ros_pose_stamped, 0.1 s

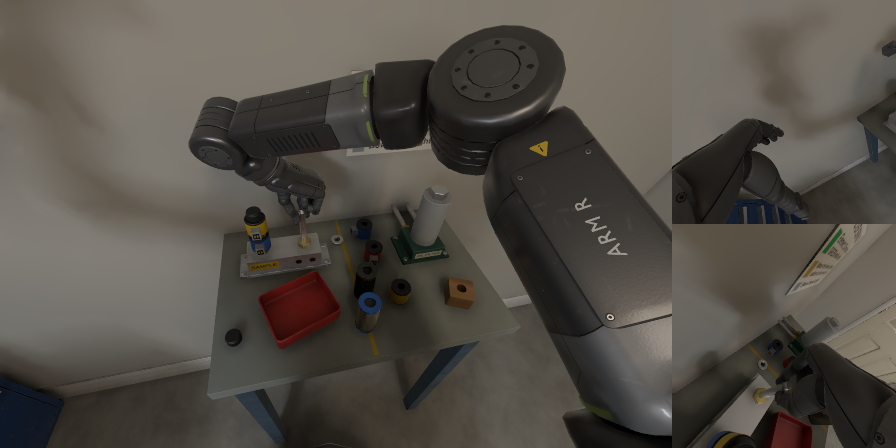R 538 -46 939, 0 0 -100, 25 -97 0, 0, tips 12 35 124, 19 56 127, 7 45 63, -10 43 56, -22 42 51. L 468 369 1188, 0 0 -100, -100 0 0, 96, tips 15 12 123, 21 -106 124, 4 -106 125, -13 -107 122, -28 -104 102. Base. Head -12 38. Camera 137 -16 1307, 69 -17 -70, -21 -98 3
right_pose: {position: {x: 0.5384, y: -0.0462, z: 0.9387}, orientation: {x: -0.992, y: -0.125, z: -0.002, w: 0.000}}
right_gripper: {position: 0.0003}
right_thumb: {thumb_x: 0.0116, thumb_y: 0.0349, thumb_z: 0.1242}
right_index: {index_x: 0.0185, index_y: 0.0556, index_z: 0.1268}
right_middle: {middle_x: 0.0066, middle_y: 0.0448, middle_z: 0.0628}
right_ring: {ring_x: -0.0102, ring_y: 0.0426, ring_z: 0.0557}
right_little: {little_x: -0.0218, little_y: 0.0415, little_z: 0.0509}
left_pose: {position: {x: 0.4682, y: 0.3690, z: 1.1878}, orientation: {x: 0.708, y: -0.707, z: -0.001, w: 0.001}}
left_gripper: {position: 0.0960}
left_thumb: {thumb_x: 0.0151, thumb_y: 0.0120, thumb_z: 0.1231}
left_index: {index_x: 0.0211, index_y: -0.1057, index_z: 0.1242}
left_middle: {middle_x: 0.0040, middle_y: -0.1062, middle_z: 0.1253}
left_ring: {ring_x: -0.0125, ring_y: -0.1069, ring_z: 0.1215}
left_little: {little_x: -0.0281, little_y: -0.1044, little_z: 0.1022}
base: {forward: 0.0000, left: 0.0000, turn_left: 0.000}
head: {pan: -0.217, tilt: 0.663}

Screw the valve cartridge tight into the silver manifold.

right_pose: {position: {x: 0.5378, y: -0.0450, z: 0.9404}, orientation: {x: -0.992, y: -0.123, z: -0.001, w: 0.002}}
right_gripper: {position: 0.0000}
right_thumb: {thumb_x: 0.0211, thumb_y: 0.0530, thumb_z: 0.1181}
right_index: {index_x: 0.0196, index_y: 0.0345, index_z: 0.1181}
right_middle: {middle_x: 0.0066, middle_y: 0.0443, middle_z: 0.0634}
right_ring: {ring_x: -0.0104, ring_y: 0.0428, ring_z: 0.0555}
right_little: {little_x: -0.0211, little_y: 0.0407, little_z: 0.0515}
left_pose: {position: {x: 0.4676, y: 0.3689, z: 1.1877}, orientation: {x: 0.707, y: -0.707, z: -0.001, w: 0.001}}
base: {forward: 0.0000, left: 0.0001, turn_left: 0.001}
